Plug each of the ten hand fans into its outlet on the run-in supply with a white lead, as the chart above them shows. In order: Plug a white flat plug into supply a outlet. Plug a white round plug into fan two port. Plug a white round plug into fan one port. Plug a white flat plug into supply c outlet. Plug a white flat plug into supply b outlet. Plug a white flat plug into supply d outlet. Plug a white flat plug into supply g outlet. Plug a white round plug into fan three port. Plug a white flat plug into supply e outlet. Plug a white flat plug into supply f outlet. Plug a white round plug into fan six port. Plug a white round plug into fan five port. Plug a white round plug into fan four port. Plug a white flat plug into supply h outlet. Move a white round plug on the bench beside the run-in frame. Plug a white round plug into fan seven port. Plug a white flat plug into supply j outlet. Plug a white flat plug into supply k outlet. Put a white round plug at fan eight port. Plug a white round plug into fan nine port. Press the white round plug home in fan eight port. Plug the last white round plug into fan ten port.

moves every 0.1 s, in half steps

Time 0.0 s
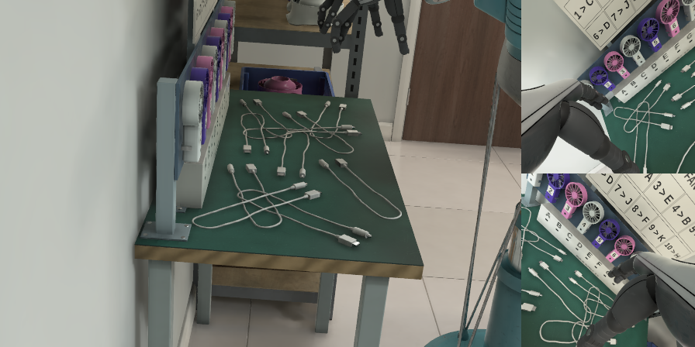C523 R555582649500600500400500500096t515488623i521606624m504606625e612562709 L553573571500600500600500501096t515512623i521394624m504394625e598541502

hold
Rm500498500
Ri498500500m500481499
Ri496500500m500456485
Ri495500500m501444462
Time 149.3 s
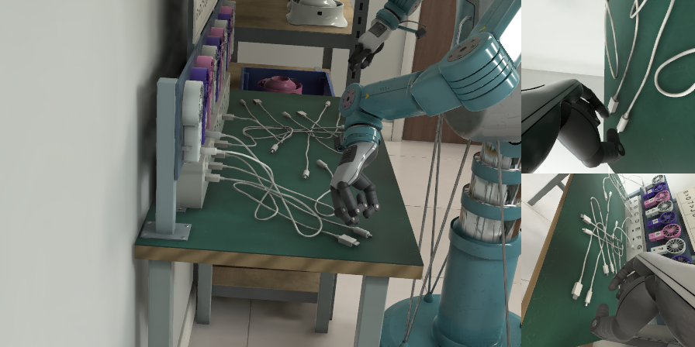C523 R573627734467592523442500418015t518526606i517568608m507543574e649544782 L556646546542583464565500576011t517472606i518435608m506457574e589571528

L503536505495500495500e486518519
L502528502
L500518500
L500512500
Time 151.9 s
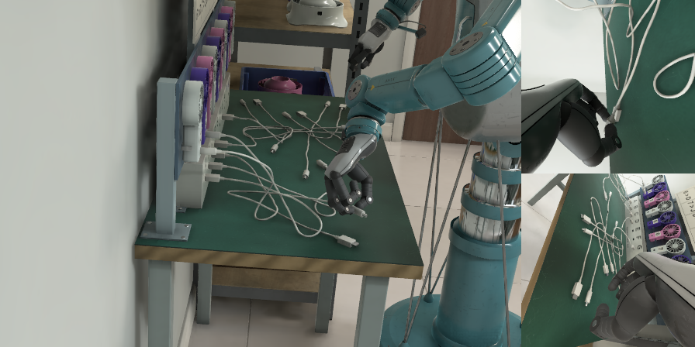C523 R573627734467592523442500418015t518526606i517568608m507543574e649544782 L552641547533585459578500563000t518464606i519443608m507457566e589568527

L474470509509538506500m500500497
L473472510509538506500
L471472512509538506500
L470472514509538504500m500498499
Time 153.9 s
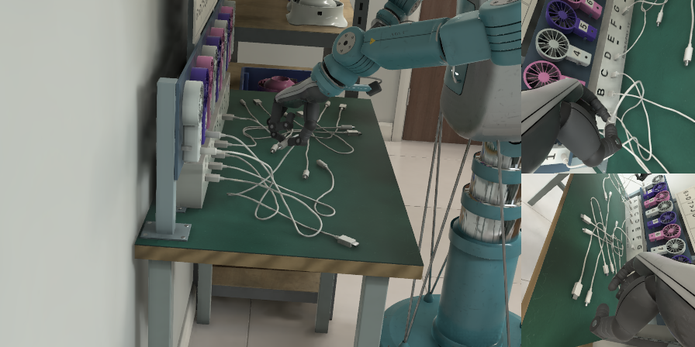C523 R573627734467592523442500418015t518526606i517568608m507543574e649544782 L519621571477594475574500432001t518465606i519443608m507455562e596551518

L471492530497538503500t502488493i502511493
L471494530497538505500t502485492i503513492
L471494530497538505500t502483489i504514490
L471496528497538505500t502481488i504516489
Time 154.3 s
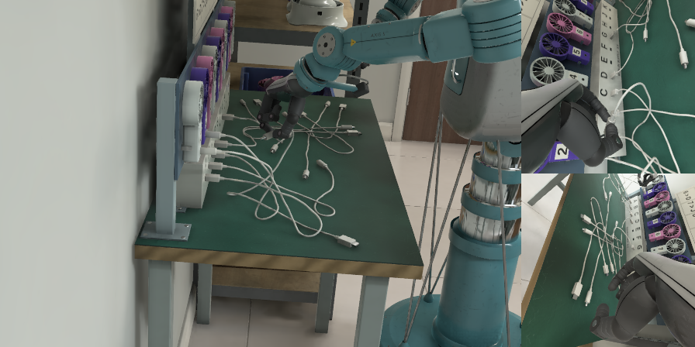C523 R573626734467592523442500418015t518526606i517568608m507543574e649544782 L512619578468593481552500415001t519465607i518443608m507455562e591551521

L471496528496538507500t502479486i504518487
L471496528496536509500t502478485i504519486
L470496526495536511500t503477485i505520486
L468498524497536514500
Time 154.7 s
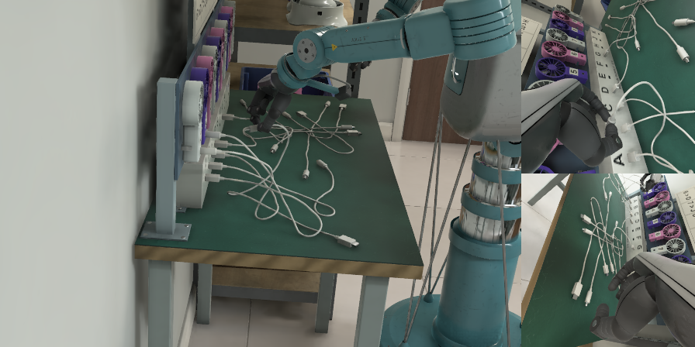C523 R573626734467592523442500418015t518526606i517568608m507543574e649544782 L506619583459590487530500405001t519465607i519443608m507455562e585552525

L469498522497536516500
L469498520497536516500
L468498515499534516500
L467498511501526515500
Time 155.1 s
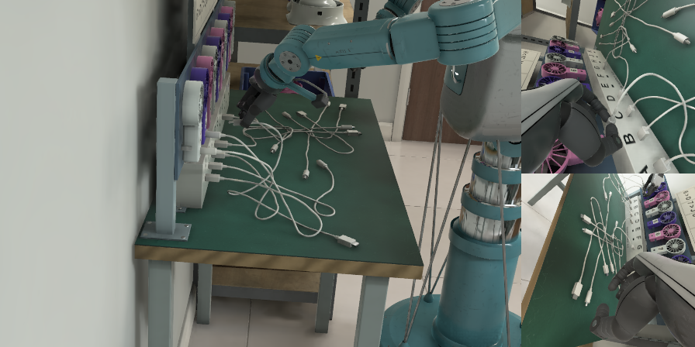C523 R573627734467592523442500418015t518526606i517568608m507543574e649544782 L498618588446584499503501400001t519465607i518443608m507455562e580555529

L468500507499518512500e480512518
L470500506498510508500t502478485i504519486
L475498503t501482488i503516489m500500499
L485500501t501486491i503513492m500500498
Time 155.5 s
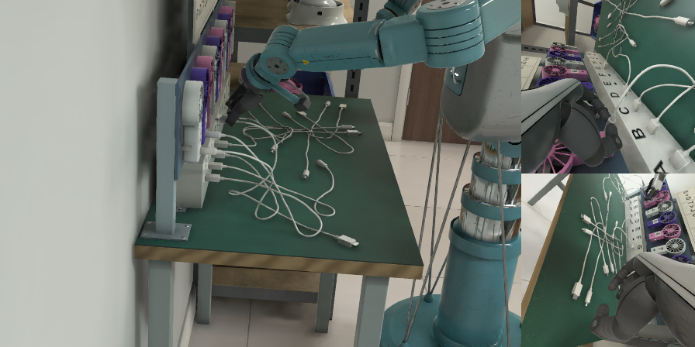C523 R573627734467592523442500418015t518526606i517568608m507543574e649544782 L492617589442582502496500400001t519464607i519443608m507455562e577557532

L496500499500500500500t501489494i502510494m500500499
hold
Lm500500501
hold
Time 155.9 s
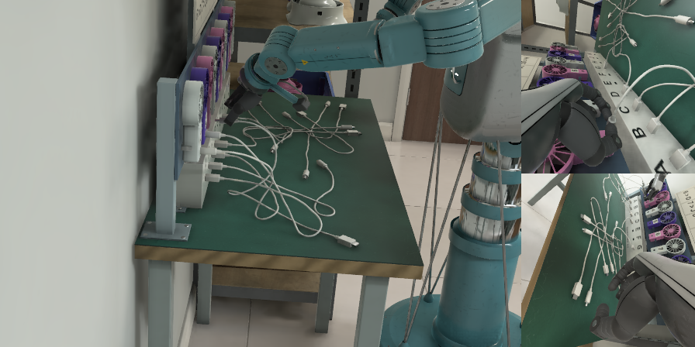C523 R573627734467592523442500418015t518526606i517568608m507543574e649544782 L492618589442582503496500400000t518464606i522443608m507455562e576557532

hold
hold
L498500498
hold
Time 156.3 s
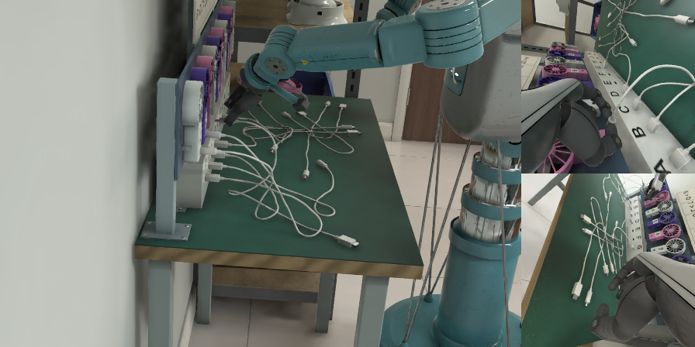C523 R573627734467592523442500418015t518526606i517568608m507543574e649544782 L492618589442582502496500400000t518464606i522443608m507455562e576557532

hold
hold
L498500502498490508500
L495500505499482516500
L495498505501486513500
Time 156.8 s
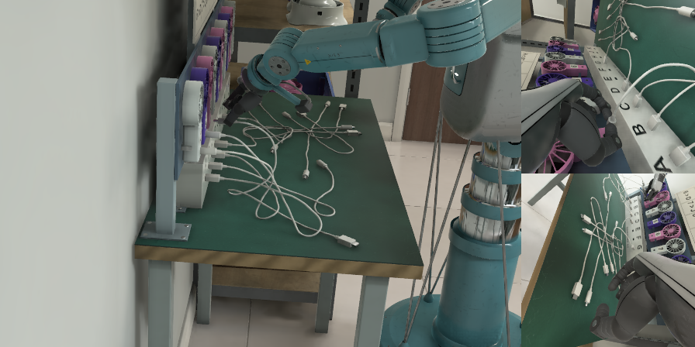C523 R573627734467592523442500418015t518526606i517568608m507543574e649544782 L491618589438578498503499400000t518464606i522443608m507455562e577556531

hold
L496500499i499511493
L494500499
L494500501
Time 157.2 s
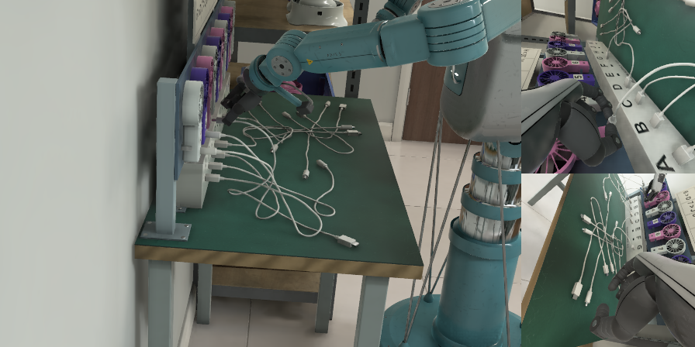C523 R573626734467592523442500418015t518526606i517568608m507543574e649544782 L490617589437577497505500400000t518464606i524444608m507455562e577556531

L495500503
L493500503
L492498500t503489494i496511492
L486498499t503488494i496512492
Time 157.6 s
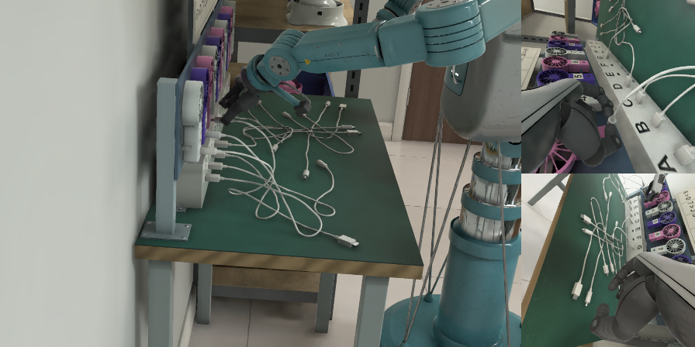C523 R573626734467592523442500418015t518526606i517568608m507543574e649544782 L489617589437577497505500400000t518464606i525444608m507455562e576557532

L484498499t504486492i497514490m500500501
L484498499t503484491i497516489
Lt503482489i500518487
Lt501480488i503519487
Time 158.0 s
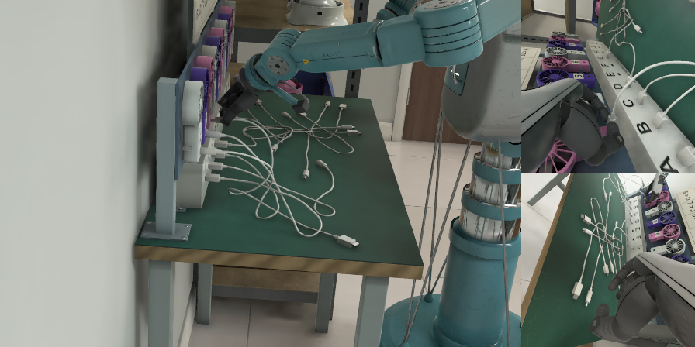C523 R573626734467592523442500418015t518526606i517568608m507543574e649544782 L488617590437578497505500400001t522464606i519443608m507455563e576557533

Lt501478486i505521485
Lt500478486
hold
L497502497i505521485
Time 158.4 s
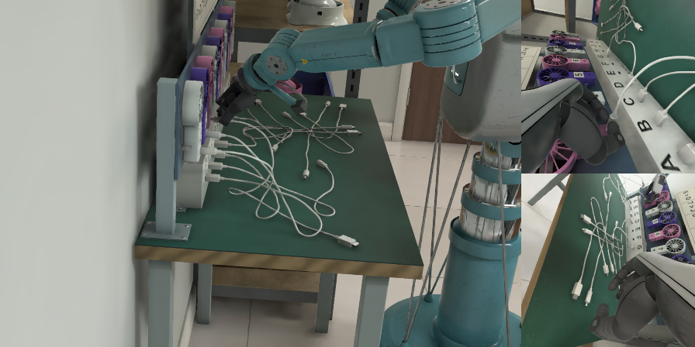C523 R573626734467592523442500418015t518526606i517568608m507543574e649544782 L488617590437577497505500400000t523464606i518443608m507455563e575557533

L502502498
L506502501
L508502502
L508500502t499480487i505520485
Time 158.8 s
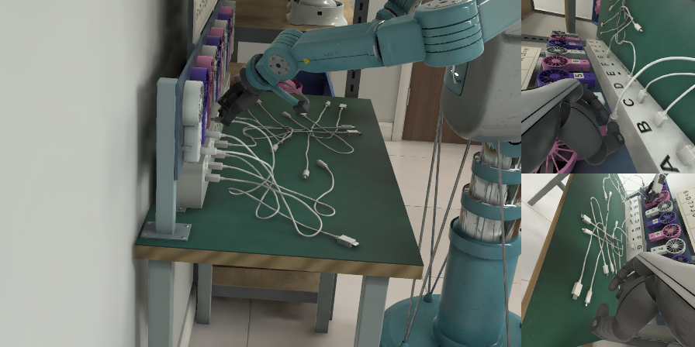C523 R573626734467592523442500418015t518526606i517568608m507543574e649544782 L489617590437577497505500400000t522464606i518443609m507455563e576557532

L506498501t498484490i504517488m500500499
L504496501t498488493i503513491m500500498
Lt497490495i502511493
Lm500500499
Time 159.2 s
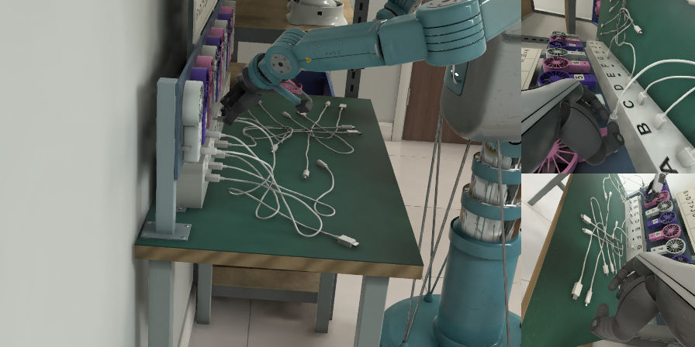C523 R573626734467592523442500418015t518526606i517568608m507543574e649544782 L490617590437577497505500400000t522464607i518443609m507455561e577556532

Lm500500501
hold
hold
hold
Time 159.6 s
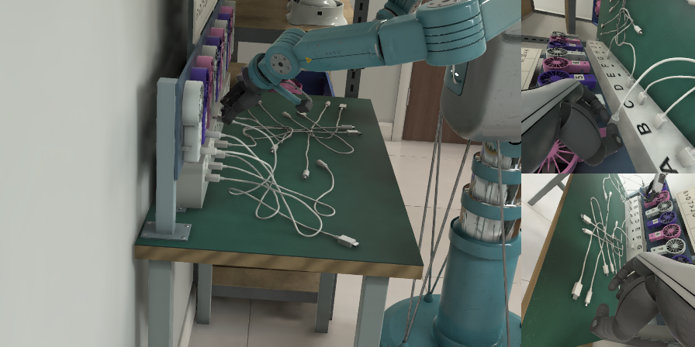C523 R573626734467592523442500418015t518526606i517568608m507543574e649544782 L490617590437577497505500400001t520464607i518443608m507455562e577556532

hold
hold
hold
hold
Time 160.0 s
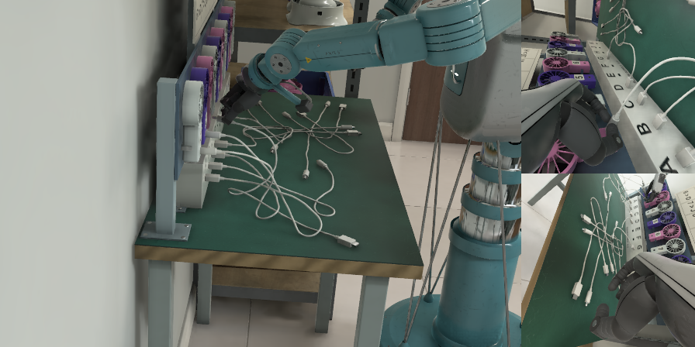C523 R573626734467592523442500418015t518526606i517568608m507543574e649544782 L490617590437577497505500400001t520465607i518443608m507455562e577556532

hold
hold
hold
hold
hold
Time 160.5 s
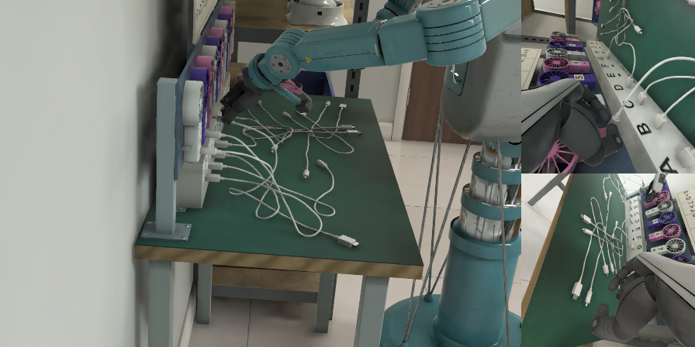C523 R573626734467592523442500418015t518526606i517568608m507543574e649544782 L490617590437577497505500400000t520465607i519444608m507455562e577556532

hold
Lt499489493
hold
hold
hold
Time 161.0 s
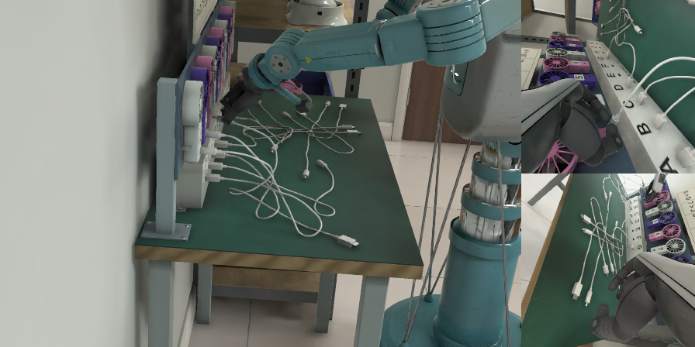C523 R573626734467592523442500418015t518526606i517568608m507543574e649544782 L490617590437577497505500400000t519465607i519444608m507455562e577556532

hold
L498504498
L499508496
L497508497
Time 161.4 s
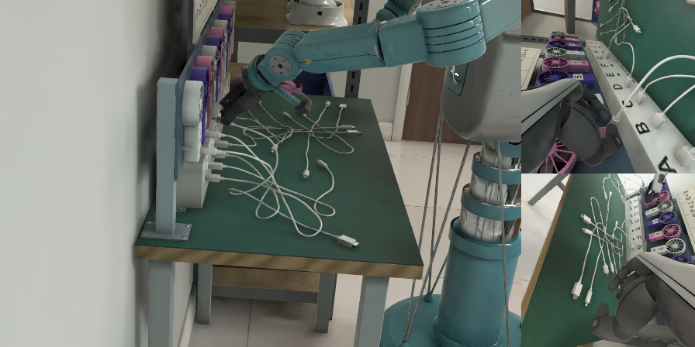C523 R573626734467592523442500418015t518526606i517568608m507543574e649544782 L489617590437577497505500400001t519465607i519444608m507455562e577557532

hold
L496500501
L496498501
L496498499
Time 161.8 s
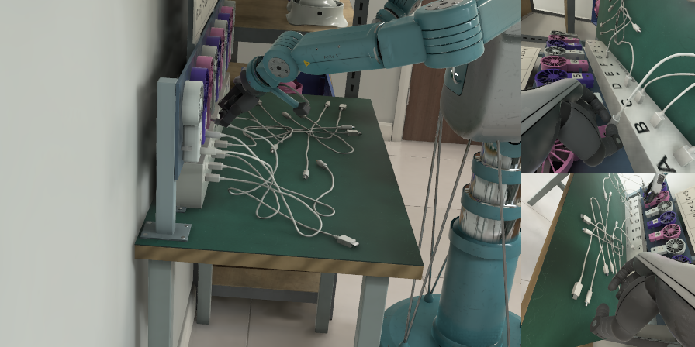C523 R573626734467592523442500418015t518526606i517568608m507543574e649544782 L489618590437577497505500400001t519465607i519444608m507455562e576557533

L496498499
L496498499
Lt499486491i502512493
Lt500484489i503514491
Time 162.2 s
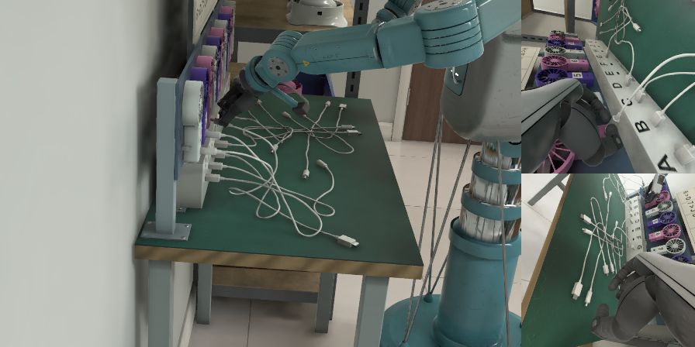C523 R573626734467592523442500418015t518526606i517568608m507543574e649544782 L488618589437577497505500400001t519465607i520444608m507455562e576557533

Lt500481488i502515490
Lt502480486i501517488
Lt503477484i503519487
Lt503476482i504519486
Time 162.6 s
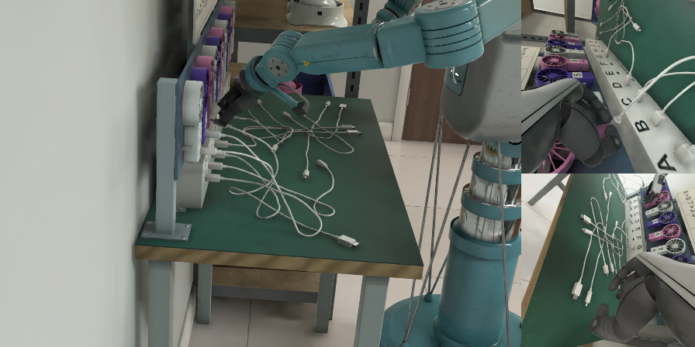C523 R573626734467592523442500418015t518526606i517568608m507543574e649544782 L488618589437577497505500400000t517465608i519445607m507455562e576557533

Lt503478484i504518488
L496496501500500490500t502482487i503514491
L496494501501500478500t502485490i502510494
L493492503500500471500t501487491i501508496e474488523
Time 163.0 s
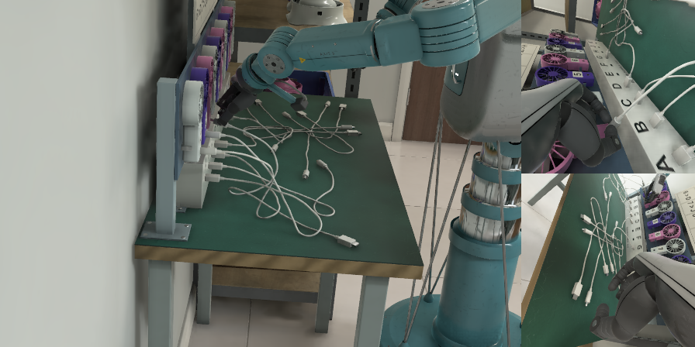C523 R573626734467592523442500418015t518526606i517568608m507543574e649544782 L488618589443582497505500400000t517465608i519445607m507455562e574557534

L493492503500500471500t501489492i501506497e472486527
L493494503502500474500t501490493i501505498e471490528
L492494500501500476500t501491494i501504499
L492496500501500484500
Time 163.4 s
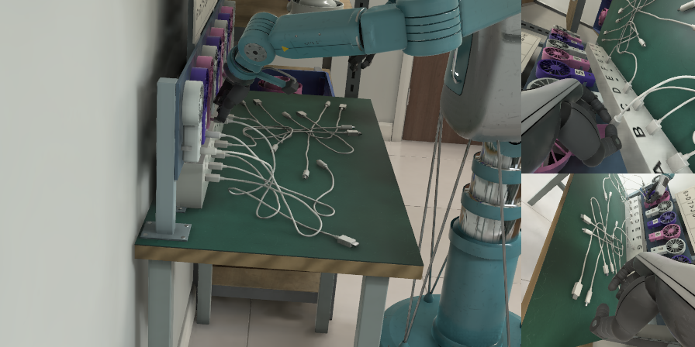C523 R573626734467592523442500418015t518526606i517568608m507543574e649544782 L488617590458591498505500400000t518465607i519445607m507455562e569555539

Lt501495498i501505498
Lt500498500
L500500500t500502503i500500502m500502512
Lt500499502i500501501
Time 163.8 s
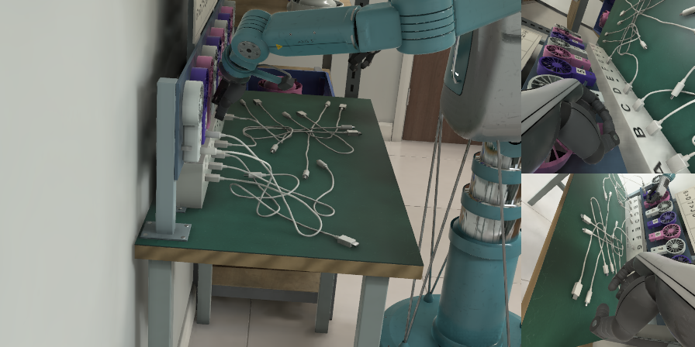C523 R573626734467592523442500418015t518526606i517568608m507543574e649544782 L487617590462593498505500400000t518459604i520448607m507455562e568555541

Lt500498502
Lt500499500
Lt500497498i500504498m500500499
Lt500499498i500503498m500500497
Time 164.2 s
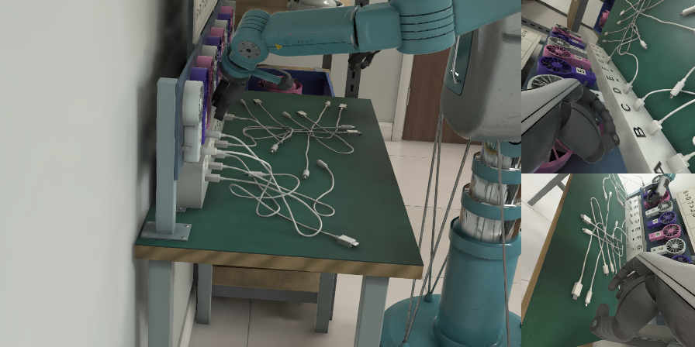C523 R573626734467592523442500418015t518526606i517568608m507543574e649544782 L487617590462593498505500400000t518459606i519448608m507457573e568555541

Lt500499499m500500498
L506498499t500502500i500499499
L515498499t500507502i499491500m500500501
L524498501t500511500i498487500m499500502
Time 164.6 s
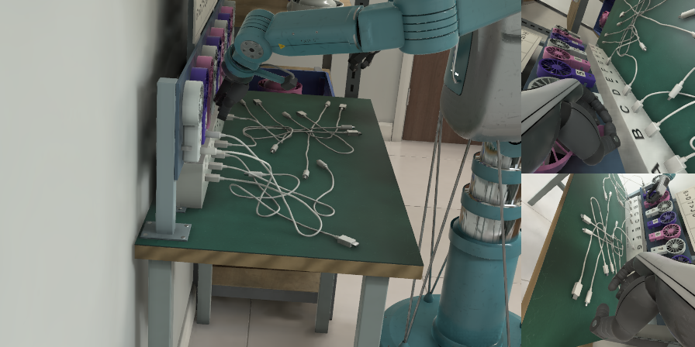C523 R573627734467592523442500418015t518526606i517568608m507543574e649544782 L489616590462593498505500400000t518463607i519444607m507457572e569554540

L532502503500500502500t500510500i499488500
L541512509499498506500i499493500m500500502
L550524515498496510500m500500501
L555530520499496512500
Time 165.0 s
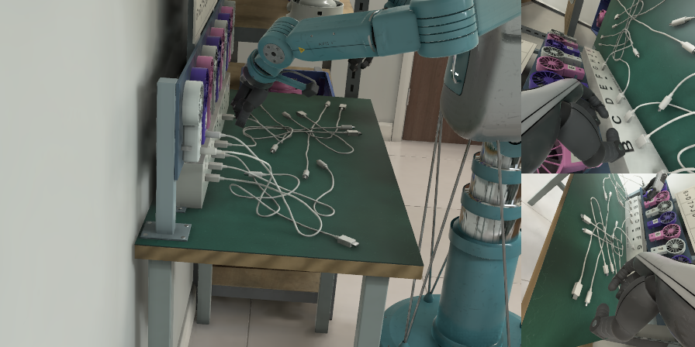C523 R573627734467592523442500418015t518526606i517568608m507543574e649544782 L498620592457590496507499400011t517471606i517434607m506457574e574554534

L555532522499496512500
L549538521499498512500
L539542519500498510500e508504493
L521554515
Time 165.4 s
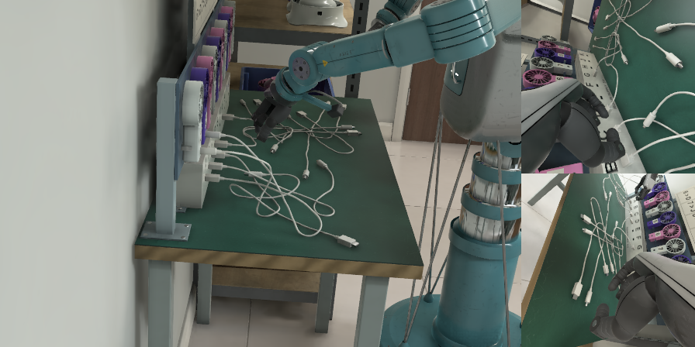C523 R573627734467592523442500418015t518526606i517568608m507543574e649544782 L507628596450587495510500400011t518472606i517434607m506457574e578554530

L506562511
L499566506500500500500
L497560503
L500552502
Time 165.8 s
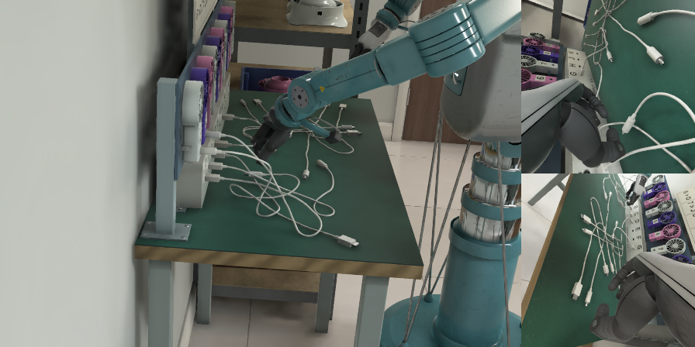C523 R573626734467592523442500418015t518526606i517568608m507543574e649544782 L507641598450587495509500400011t518472606i517434607m506457574e576560534

L500544500
L500534498
L500526500
L500518500
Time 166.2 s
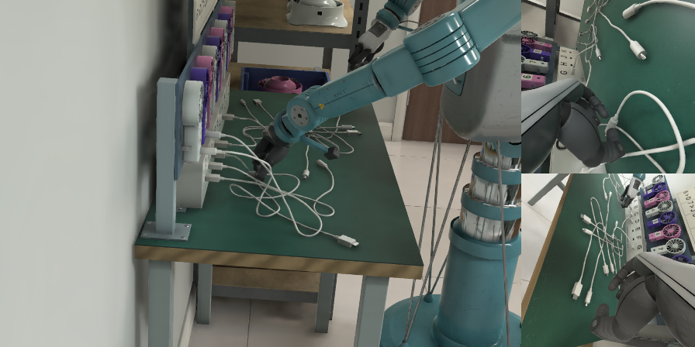C523 R573626734467592523442500418015t518526606i517568608m507543574e649544782 L507648598450587495510500400011t518472606i517434607m506457574e575564536

L500510500
hold
L500502500
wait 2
Lt500497500i500502500
Lt500495500i501505500
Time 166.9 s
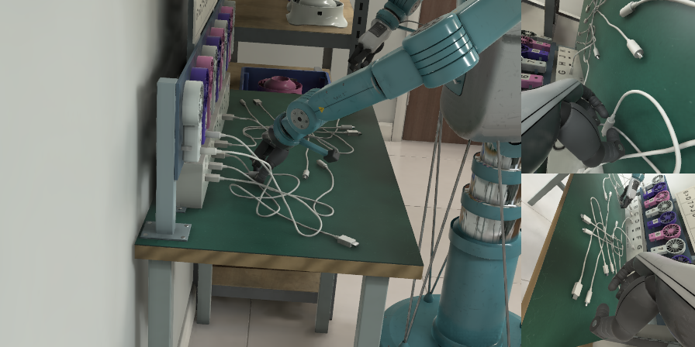C523 R573627734467592523442500418015t518526606i517568608m507543574e649544782 L507649597450587495509500400011t518471606i517434607m506457574e575565537

hold
Li501505500
Li500505500
Lt500499500i500505500
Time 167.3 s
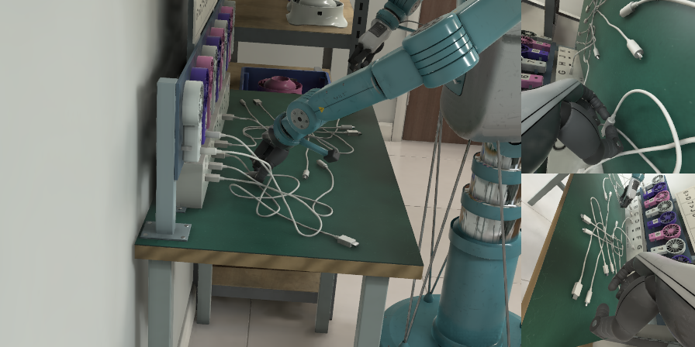C523 R573626734467592523442500418015t518526606i517568608m507543574e649544782 L507649597450587495509500400003t518467606i518440608m506457574e575565537

Lt500498500i500505500
Lt500497500i501505500
Lt500500499i500502499
Lt501496498i501504498m500500498
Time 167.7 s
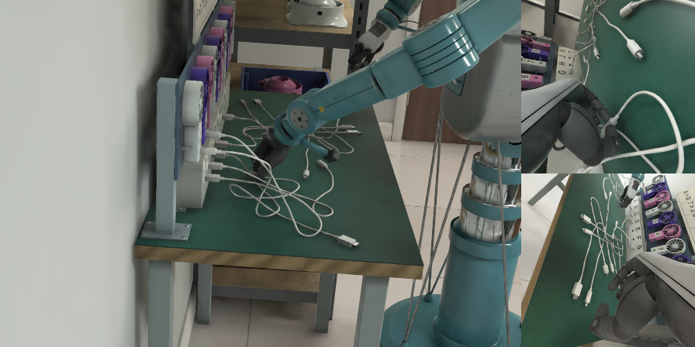C523 R573627734467592523442500418015t518526606i517568608m507543574e649544782 L507649597450587495510500400001t517466607i519444609m506457574e575565537

Lt501493497i501507496m500500497
Lt501493497m500500497
Lm500500497
L500494500i501506497m500500497
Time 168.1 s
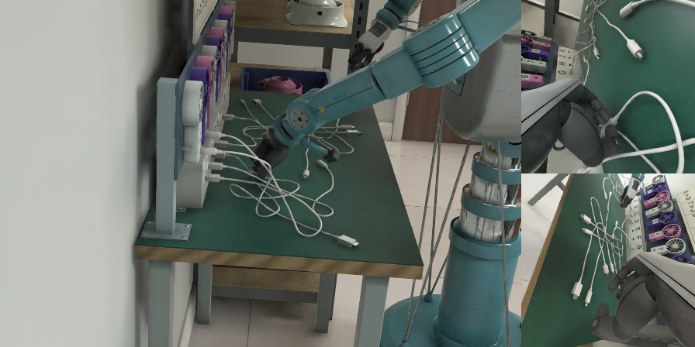C523 R573626734467592523442500418015t518526606i517568608m507543574e649544782 L507649597450587495510500400000t518466607i519444608m506457571e575565537

L500488500t500496498i501504498m500500497
L500482500m500500497e499484496
L500478500m500500497e499482494
L498480500m500499498e499486494
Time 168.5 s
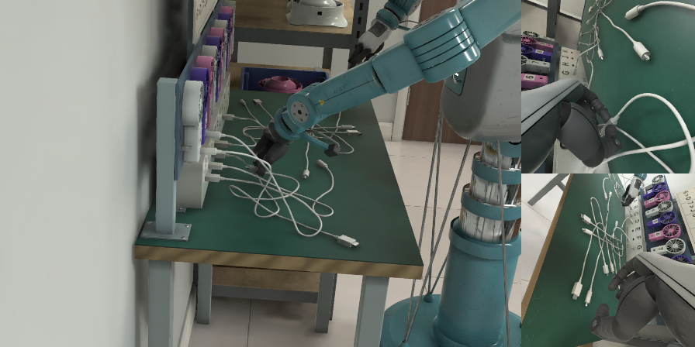C523 R573626734467592523442500418015t518526606i517568608m507543574e649544782 L507645598450587495509500400000t518465606i519444608m506457567e575563536

L500486500
hold
L500496500
hold
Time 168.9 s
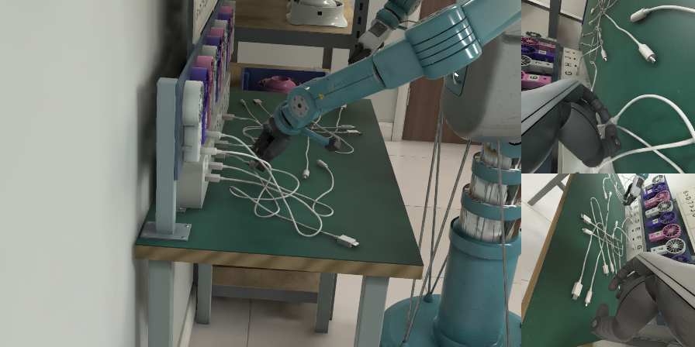C523 R573626734467592523442500418015t518526606i517568608m507543574e649544782 L507643597450587495509500400001t518465606i519444608m506456566e575562535

hold
L507504504500502500500
L517508508500506500500
L526512510500508500500
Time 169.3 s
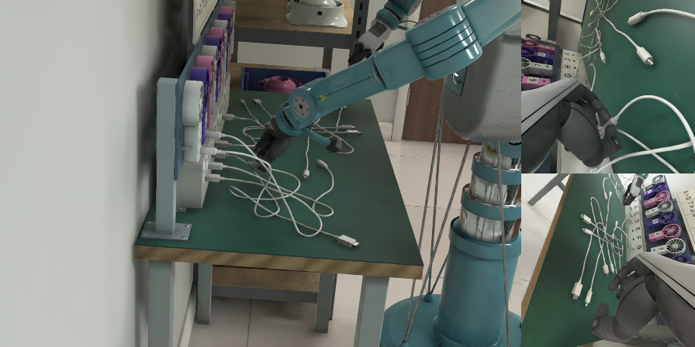C523 R573627734467592523442500418015t518526606i517568608m507543574e649544782 L508644598450587495508500400001t518465606i519444608m506456566e575562535

L532514513500510500500
L534518514500510500500
L530518511500510500500
L525518508
